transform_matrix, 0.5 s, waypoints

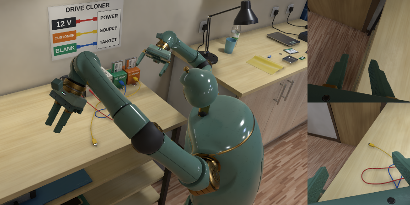R 449 -257 238, 24 89 -38, 97 -21 13, 110. L 645 312 292, 31 49 -82, 84 -54 0, 36. Base. Camera 278 1011 938, 8 -82 -57, -98 -18 12
right matrix: -0.042 0.969 0.242 0.449 0.396 -0.207 0.895 -0.257 0.917 0.133 -0.375 0.238; gripper: 0.110
left matrix: 0.446 0.839 0.311 0.645 0.684 -0.544 0.487 0.312 0.578 -0.004 -0.816 0.292; gripper: 0.036
base: 0.000 0.000 0.000

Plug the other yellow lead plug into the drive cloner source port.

right matrix: -0.130 0.992 0.004 0.552 0.409 0.050 0.911 -0.191 0.903 0.120 -0.412 0.201
left matrix: 0.446 0.839 0.310 0.646 0.684 -0.544 0.486 0.312 0.577 -0.005 -0.817 0.292
